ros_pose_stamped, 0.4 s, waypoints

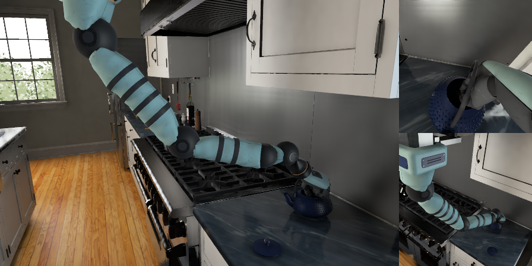R 670 -142 67, 17 26 -95, 93 -37 7, 0, tips 14 37 124, 21 56 125, 5 45 63, -12 43 56, -28 41 50. Base. Camera -14 -848 516, 34 91 -23, 94 -35 -2
pose: {position: {x: 0.6697, y: -0.1424, z: 0.0675}, orientation: {x: -0.813, y: -0.560, z: -0.147, w: 0.059}}
gripper: {position: 0.0000}
thumb: {thumb_x: 0.0144, thumb_y: 0.0367, thumb_z: 0.1240}
index: {index_x: 0.0212, index_y: 0.0559, index_z: 0.1251}
middle: {middle_x: 0.0050, middle_y: 0.0446, middle_z: 0.0632}
ring: {ring_x: -0.0118, ring_y: 0.0429, ring_z: 0.0560}
little: {little_x: -0.0278, little_y: 0.0406, little_z: 0.0505}
base: {forward: 0.0000, left: 0.0000, turn_left: 0.000}

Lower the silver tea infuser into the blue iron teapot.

pose: {position: {x: 0.6700, y: -0.1431, z: 0.0657}, orientation: {x: -0.813, y: -0.561, z: -0.147, w: 0.057}}
gripper: {position: 0.0003}
thumb: {thumb_x: 0.0175, thumb_y: 0.0496, thumb_z: 0.1200}
index: {index_x: 0.0202, index_y: 0.0435, index_z: 0.1200}
middle: {middle_x: 0.0050, middle_y: 0.0447, middle_z: 0.0632}
ring: {ring_x: -0.0116, ring_y: 0.0421, ring_z: 0.0559}
little: {little_x: -0.0274, little_y: 0.0397, little_z: 0.0514}
